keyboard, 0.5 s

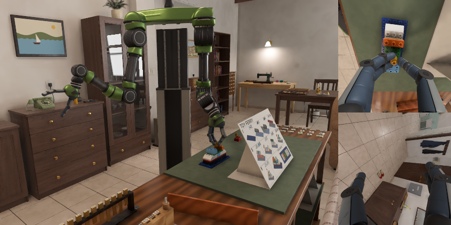R -638 215 1326, -67 52 -52, -42 -85 -31, 126, tips 0 -75 146, 12 74 147, -12 74 147. L 244 432 1254, 1 100 -3, 75 -3 -66, 4, tips 0 13 146, 12 -7 146, -12 -10 147. Base. Camera 1350, -1 20 98, 100 3 0

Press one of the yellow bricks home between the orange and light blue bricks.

R> s1 L> f7 x4
